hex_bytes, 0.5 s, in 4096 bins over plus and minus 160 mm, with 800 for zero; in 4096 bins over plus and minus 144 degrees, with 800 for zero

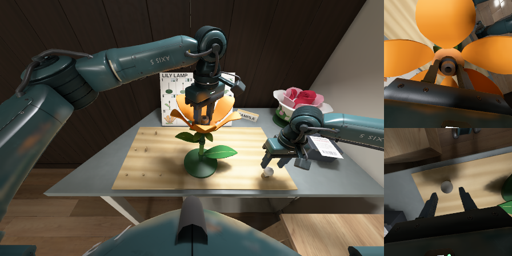R 296 416 261, 0 100 0, -100 0 -3, 52. L 37 260 326, 0 100 0, -75 0 -66, 41. Base. Head 0 42. Camera 513, 0 67 74, 100 0 0

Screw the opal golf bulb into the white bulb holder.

8008008008008008008717FF7FA801801800927B29800800800800800
